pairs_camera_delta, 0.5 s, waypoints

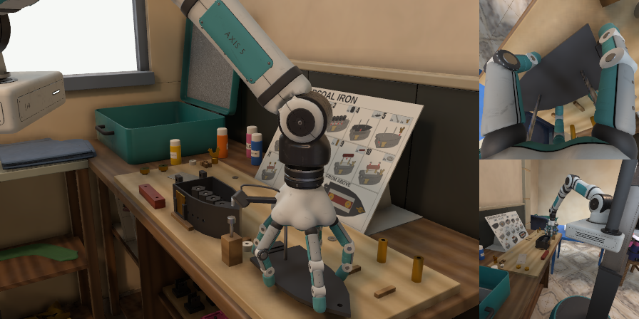R 100 179 727, 1 96 29, 90 -14 42, 108, tips 0 -58 146, 91 -31 144, 38 55 148, -36 50 147, -96 -33 141. Base. Camera 428, -1 -96 -29

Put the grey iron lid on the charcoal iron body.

position x=+0 y=-9 z=-2 rotation rx=+0.0 ry=+0.0 rz=+0.1 grip=-15 thumb thumb_x=+0 thumb_y=+23 thumb_z=-5 index index_x=-2 index_y=+3 index_z=+1 middle middle_x=-3 middle_y=-20 middle_z=-1 ring ring_x=+5 ring_y=-24 ring_z=-3 little little_x=+6 little_y=+3 little_z=+3 | base forward=+0 left=+0 turn_left=+0.0
